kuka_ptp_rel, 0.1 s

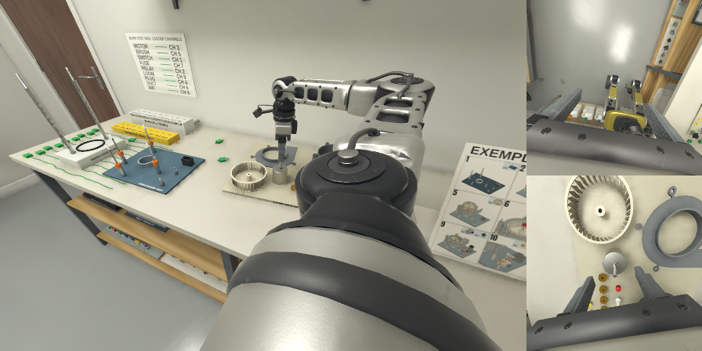R joints 75 107 -80 86 -85 85 -41, 251 -629 143, 0 0 -100, 35 -94 0, 70. L joints 156 40 -110 104 -37 103 -119, 300 164 442, 0 0 -100, 0 -100 0, 110. Torso joints 400. Base. Head -66 38. Camera 75 -79 486, 32 -72 -61, -91 -41 0

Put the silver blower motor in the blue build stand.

R: PTP_REL {A1 -0.68, A2 -0.45, A3 -1.45, A4 -0.39, A5 0.31, A6 -2.07, A7 -0.12}
R: GRIP(72.1)
L: PTP_REL {A1 -0.03, A2 -0.09, A3 0.00, A4 -0.05, A5 0.00, A6 -0.02, A7 0.01}
